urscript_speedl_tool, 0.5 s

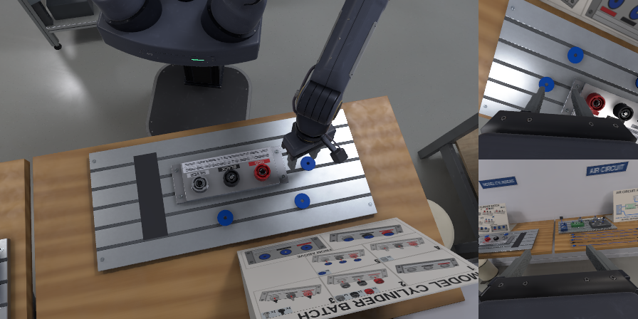R -646 601 587, 21 30 -93, -98 2 -22, 110. L 188 813 278, 6 98 -18, -88 -3 -47, 53. Base. Camera 876, 4 95 32, 100 -4 0

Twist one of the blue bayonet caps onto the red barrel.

speedl(in_tool([0.000, 0.000, 0.000, 0.00, 0.00, 0.00]), a=5) # right
rq_move(0) # right
speedl(in_tool([0.011, -0.049, 0.007, 0.06, -0.30, -0.18]), a=5) # left
rq_move(126) # left
set_base([0.000, 0.000, 0.000])
